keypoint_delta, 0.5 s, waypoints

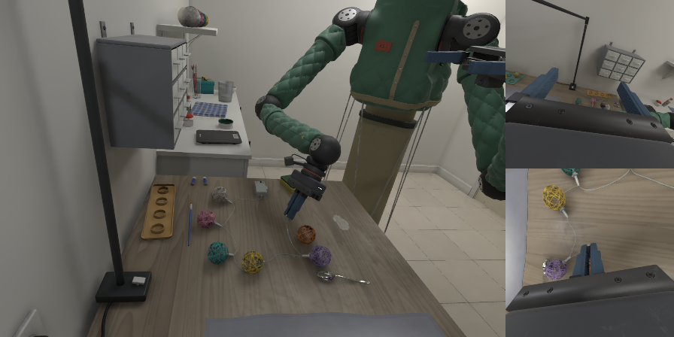R 154 466 668, -39 86 -33, -42 15 89, 5. L 381 17 562, -99 7 -9, -10 -5 99, 110. Camera 557, 4 44 90, 100 -10 0

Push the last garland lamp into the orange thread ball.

R551517518450446467448444456 L500500500500500500500500500
